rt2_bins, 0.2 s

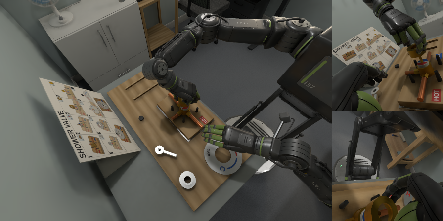R 468 -313 151, 1 -1 -100, -77 64 -1, 48, tips 16 13 124, 24 77 125, 6 76 126, -10 42 56, -22 42 51. L 463 -114 149, 8 -44 -89, -56 72 -41, 96, tips 15 12 123, 21 -106 124, 4 -106 125, -13 -107 122, -28 -104 102. Camera 707 -55 720, -22 -41 -88, -81 58 -7

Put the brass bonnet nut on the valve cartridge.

0 128 128 108 128 128 128 165 128 128 128 128 128 128 128 128 128 128 128 128 128 128 128 128 128 128 128 128 128 0 128 128 128 128 128 128 128 128 128 128 128 128 128 128 128
